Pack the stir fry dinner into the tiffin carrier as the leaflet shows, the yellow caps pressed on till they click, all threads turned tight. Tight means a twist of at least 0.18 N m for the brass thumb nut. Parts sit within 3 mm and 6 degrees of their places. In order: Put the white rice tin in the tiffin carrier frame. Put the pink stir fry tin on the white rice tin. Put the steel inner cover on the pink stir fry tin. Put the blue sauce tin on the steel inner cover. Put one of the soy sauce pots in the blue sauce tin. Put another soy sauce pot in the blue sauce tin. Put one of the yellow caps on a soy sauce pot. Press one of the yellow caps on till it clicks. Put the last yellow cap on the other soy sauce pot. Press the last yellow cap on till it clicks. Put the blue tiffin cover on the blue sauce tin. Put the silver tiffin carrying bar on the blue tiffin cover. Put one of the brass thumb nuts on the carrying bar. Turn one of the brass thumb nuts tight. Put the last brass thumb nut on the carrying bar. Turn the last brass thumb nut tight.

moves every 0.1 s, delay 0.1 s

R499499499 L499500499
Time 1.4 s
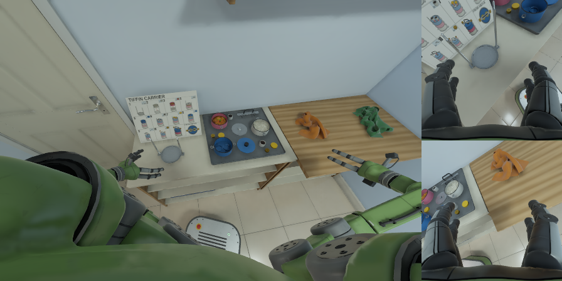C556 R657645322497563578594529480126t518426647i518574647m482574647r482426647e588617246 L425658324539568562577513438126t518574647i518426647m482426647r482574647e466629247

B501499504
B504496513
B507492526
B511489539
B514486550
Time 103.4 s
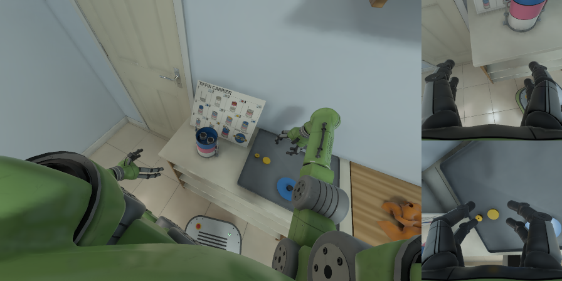C556 R604658345488598515560520422056t519464647i518536647m482536647r482464646e573596268 L425656324539568562577513438126t518574647i518426647m482426647r482574647e467622247

R532511456493517503500
R530510454493517503500
R527510452493516502500
R525509452494515502500
R523509451494514502500
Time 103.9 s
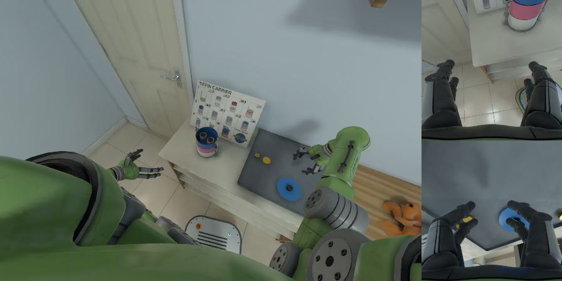C556 R620664320485599507531512406056t519464647i518536647m482536647r482464646e577596258 L425656324539568562577513438126t518574647i518426647m482426647r482574647e467622247

R522508449495513501500
R520508448495512501500
R519507448495512501500
R518507449496512501500
R516507450497511501500
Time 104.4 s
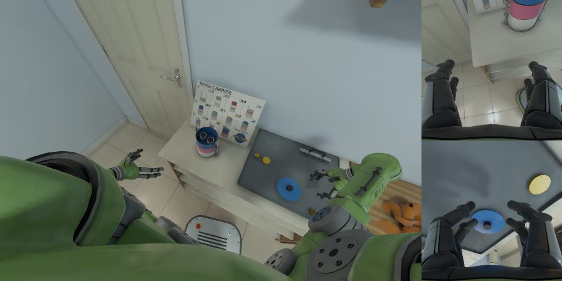C556 R632669293483598503506504400056t519464647i518536647m482536647r482464646e578600248 L425656324539568562577513438126t518574647i518426647m482426647r482574647e467622247

R512505457497509500500
R509504465497507500500
R506502475498504500500
R503501485499502500500
R501500493
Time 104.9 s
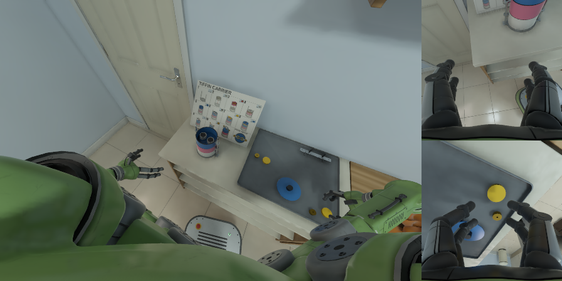C555 R637671274482598502493501400056t519464647i518536647m482536647r482464646e578602244 L425656324539568562577513438126t518574647i518426647m482426647r482574647e467622247

hold
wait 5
R499500500
hold
hold
R499499500
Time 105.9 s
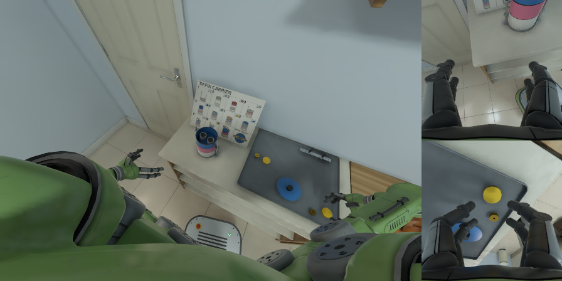C555 R638671273482598502492501400056t519464647i518536647m482536647r482464646e578602243 L425656324539568562577513438126t518574647i518426647m482426647r482574647e467622247

hold
R499501500e499506500 Le500499500
R497511499499501500500
R495522498
R495524499
R496522499500500499500
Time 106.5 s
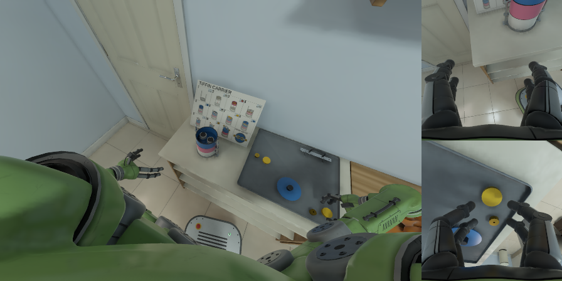C555 R636679273482598501491500400056t519464647i518536647m482536647r482464646e577606243 L425656324539568562577513438126t518574647i518426647m482426647r482574647e467621247

R497516499
R497510499
R498505499
hold
hold
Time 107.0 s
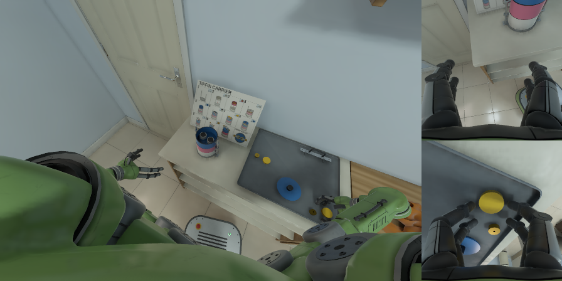C555 R636684273483599501491500400056t519464647i518536646m482536647r482464646e576608243 L425656324539568562577513438126t518574647i518426647m482426647r482574647e467621247

Rt500503500i500497500m500497500r500503500
Rt500509500i500492500m500492500r500508500
Rt500503500i500498500m500498500r500501500
Rt500503500i500496500m500497500r500503500
Rt500503499i500495499m500497499r500503499
hold
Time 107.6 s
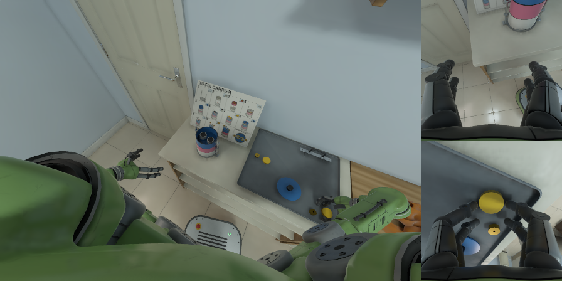C555 R636684273483599501491500400047t519468647i518532646m482531646r482469646e576608243 L425656324539568562577513438126t518574647i518426647m482426647r482574647e467621247

R499500500r500503500
Rm500498500
Rt500502500
Ri500498500r500501500
Rm500499500r500501500
Rt500502500m500499500r500502500
Ri500498500
R500498499m500499500
R499486499t500503500m500499500
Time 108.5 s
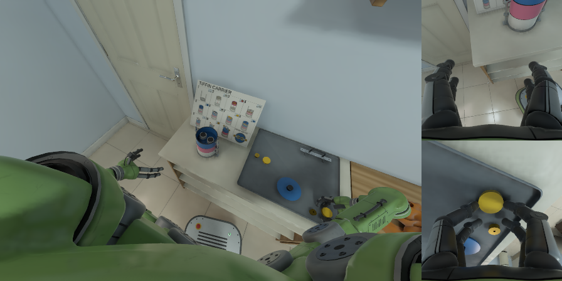C555 R635684273483599501491500400041t519471646i518528646m482527646r482474646e576608243 L425656324539568562577513438126t518574647i518426647m482426647r482574647e467621247

R499474501i500497500r500501500
R497473510500498500500m500499500
R493478520501495500500i500496499m500498500r500501500
R489483534501492500500
R485487546501490499500m500499500
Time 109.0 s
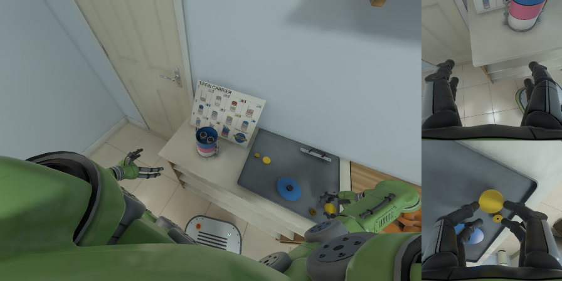C555 R634673277484599501495500400041t519472647i518528646m482525646r482475646e575603244 L425656324539568562577513438126t518574647i518426647m482426647r482574647e467621247

R483489552502488499500
R481491552502487499500
R479491552502486499500
R477490551503485499500
R475489550503484499500
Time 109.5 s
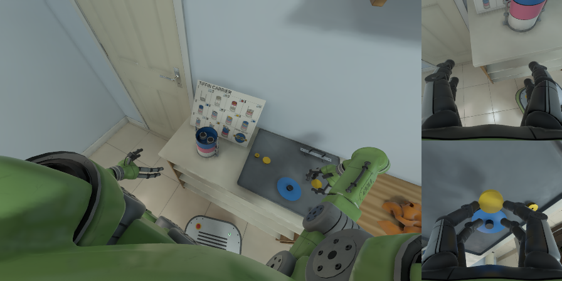C556 R624667307486599499520502402040t519471647i518527646m482525646r482475646e576600256 L425656324539568562577513438126t518574647i518426647m482426647r482574647e467621247

R473489548503484499500
R471488547503483498500
R468487545503482498500
R465486542503480498500
R462486540503479499500
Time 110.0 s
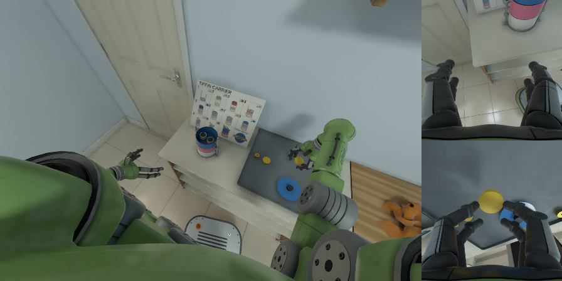C556 R608661333489599499551505414040t519471647i518527646m482525646r482475646e573597269 L425656324539568562577513438126t518574647i518426647m482426647r482574647e467621247

R458486536502478499500
R455484532502477498500
R453484527502476498500
R451484522502475498500
R448483517502474499500
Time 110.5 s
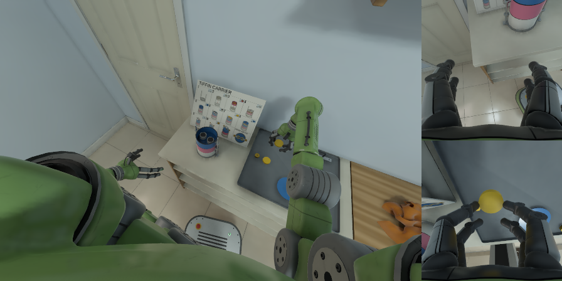C556 R585654351494600498583504444040t519471647i518527646m482525646r482475646e565593279 L425656324539568562577513438126t518574647i518426647m482426647r482574647e467621246

R447482513501474499500
R447483509501474499500
R446483506501474499500
R445484503500474499500
R445483501499474499500
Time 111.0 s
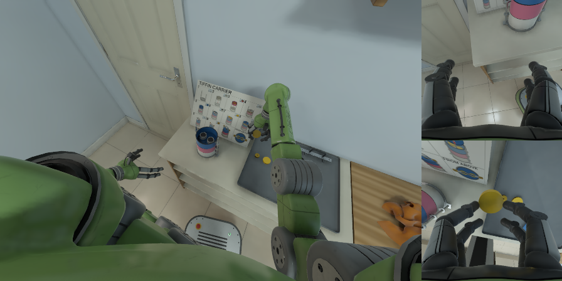C556 R556644357498600498600502491040t519471647i518527646m482525646r482475646e553588282 L425656324539568562577513438126t518574647i518426647m482426647r482574647e467621246

R445483500499474499500
R446484499499475499500
R445486499499474499500
R445487501499474499500
R445490503499473499500
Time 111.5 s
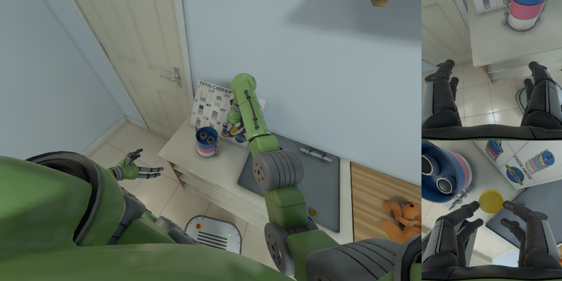C556 R526636358503600496592499539040t519471647i518527646m482525646r482475646e539583286 L425656324539568562577513438126t518574647i518426647m482426647r482574647e468621246

R446494504498474499500
R452504506498477500500
R460516508499480500500
R473528506500486501500
R486534503500492501500
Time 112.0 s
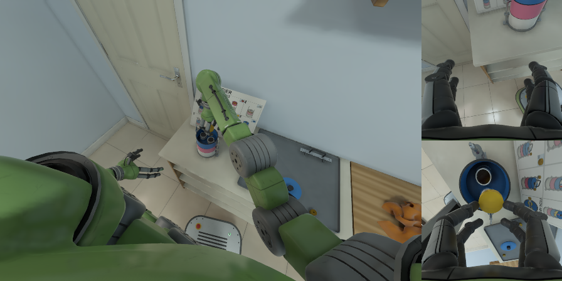C556 R502638361507600494569499573040t519471647i518527646m482525646r482475646e527580293 L426656324539568562577512438126t518574647i518426647m482426647r482574647e468621246

R495529501
R500520500
R502511499
hold
hold
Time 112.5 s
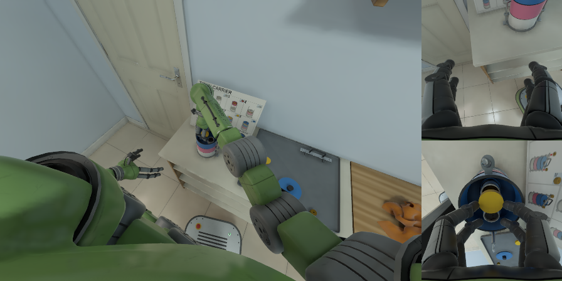C556 R497651362507600494563500577040t519471647i518527646m482525646r482475646e524586295 L426656324539568562577512438126t518574647i518426647m482426647r482574647e468621246

hold
hold
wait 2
R502499498
hold
R502499498
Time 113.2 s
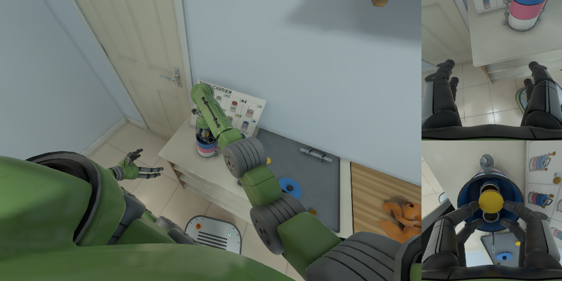C556 R498651362507600494564500577040t519471647i518527646m482525646r482475646e525587295 L426656324539568562577512438126t518574647i518426647m482426647r482574647e468621246

hold
hold
R499500499500499500500
R498499499501499500500e498504500
R496500500e498506501 Le499501500
